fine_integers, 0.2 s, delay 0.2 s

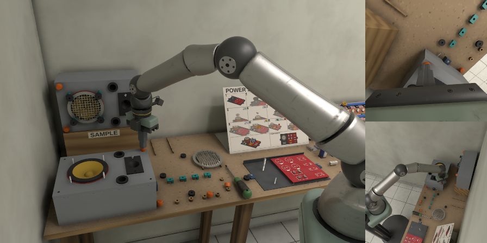R 677 -171 145, 0 0 -100, -96 28 0, 0. Base. Camera 295 597 670, 26 -85 -45, -95 -31 4
67683,-17082,14499,18817,-25126,14,0,0,0,0

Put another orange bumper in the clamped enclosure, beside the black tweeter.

66498,-16314,17171,17778,-26205,-21,4,-11,-2,0
